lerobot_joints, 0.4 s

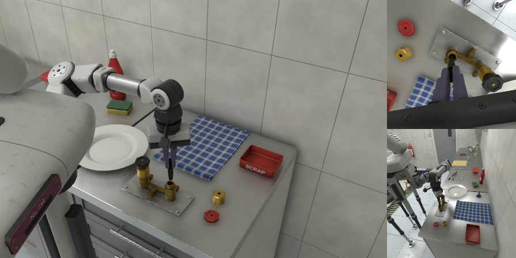R joints -15 108 69 124 63 96 -134, 459 -285 148, 0 -1 -100, -35 94 0, 7. Torso joints 579. Base. Camera -333 -499 841, 80 15 -57, 19 -98 1
{"j1.pos": -14.9, "j2.pos": 108.5, "j3.pos": 69.0, "j4.pos": 123.6, "j5.pos": 62.8, "j6.pos": 95.8, "j7.pos": -134.1, "grip.pos": 6, "t1.pos": 579.5, "forward.pos": 0.0, "left.pos": 0.0, "turn_left.pos": 0.0}

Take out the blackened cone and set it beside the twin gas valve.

{"j1.pos": -13.5, "j2.pos": 105.7, "j3.pos": 74.0, "j4.pos": 117.6, "j5.pos": 68.4, "j6.pos": 96.0, "j7.pos": -128.0, "grip.pos": 0, "t1.pos": 579.0, "forward.pos": -0.2, "left.pos": -0.1, "turn_left.pos": 0.0}
